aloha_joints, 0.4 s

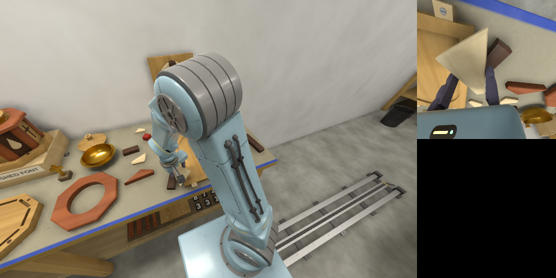R joints -38 19 -13 130 -1 37 -18, 388 166 903, 1 1 -100, -45 89 0, 53. Torso joints 466. Base. Head -22 45. Camera 15 154 1456, 66 -27 -71, -38 -92 0
[-0.661, 0.325, -0.231, 2.270, -0.017, 0.640, -0.311, 0.73, 0.466, 0.000, 0.000, 0.000, -0.391, 0.783]

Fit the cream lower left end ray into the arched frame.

[-0.586, 0.350, -0.395, 2.285, 0.094, 0.623, -0.013, 0.66, 0.466, 0.000, 0.000, 0.000, -0.390, 0.783]
